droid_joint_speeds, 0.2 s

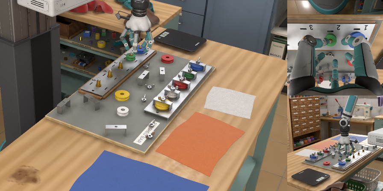R joints -23 28 132 0 20 -20, 404 149 87, 0 0 -100, 72 70 0, 64, tips 0 -41 147, 38 -12 146, 23 32 147, -23 32 147, -38 -13 146. Torso joints 806. Camera 1429 -1388 997, -45 72 -53, 82 57 7

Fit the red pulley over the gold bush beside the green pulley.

[-0.21, 0.23, -0.55, 0.00, 0.33, 0.21, 0.56, 0.000, 0.000, 0.000, 0.000, 0.000, 0.000, 0.000, 0.000, 0.000, 0.000, 0.000, 0.000, 0.000, 0.000, 0.000, 0.000]
